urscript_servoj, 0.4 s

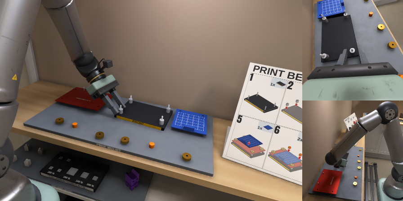R joints 8 23 16 120 -53 68 143, 436 -114 892, -13 -69 -71, -98 19 0, 34. Torso joints 424. Camera -142 -354 1261, 87 18 -46, 25 -96 9
servoj([0.1435, 0.3972, 0.2788, 2.0990, -0.9296, 1.1913, 2.4914])
rq_move(176)
set_torso([0.424])

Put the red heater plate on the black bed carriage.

servoj([0.2243, 0.2571, 0.3315, 2.1391, -0.8876, 1.0722, 2.0872])
